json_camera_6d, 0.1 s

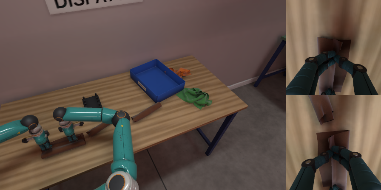R -408 257 1039, 0 69 72, 39 67 -64, 0, tips 0 -8 145, 12 3 146, -12 4 147. L -541 293 1002, -1 69 72, -39 -67 64, 0, tips 0 10 145, 12 -3 146, -12 -2 146. Base. Camera 977, 1 -69 -72
{"right": {"position": [-0.408, 0.257, 1.039], "rotation": [0.922, -0.280, 0.269, 0.388, 0.666, -0.637], "gripper": 0.000, "thumb": [0.000, -0.008, 0.145], "index": [0.012, 0.003, 0.146], "middle": [-0.012, 0.004, 0.147]}, "left": {"position": [-0.541, 0.293, 1.002], "rotation": [-0.920, 0.275, -0.278, -0.391, -0.665, 0.636], "gripper": 0.000, "thumb": [0.000, 0.010, 0.145], "index": [0.012, -0.003, 0.146], "middle": [-0.012, -0.002, 0.146]}, "base": [0.000, 0.000, 0.000]}

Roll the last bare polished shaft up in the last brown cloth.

{"right": {"position": [-0.409, 0.256, 1.041], "rotation": [0.922, -0.279, 0.268, 0.387, 0.667, -0.637], "gripper": 0.001, "thumb": [0.000, -0.004, 0.143], "index": [0.012, 0.001, 0.145], "middle": [-0.012, 0.001, 0.145]}, "left": {"position": [-0.542, 0.292, 1.002], "rotation": [-0.920, 0.275, -0.278, -0.391, -0.666, 0.636], "gripper": 0.000, "thumb": [0.000, 0.006, 0.143], "index": [0.012, -0.002, 0.145], "middle": [-0.012, 0.000, 0.145]}, "base": [0.000, 0.000, 0.000]}
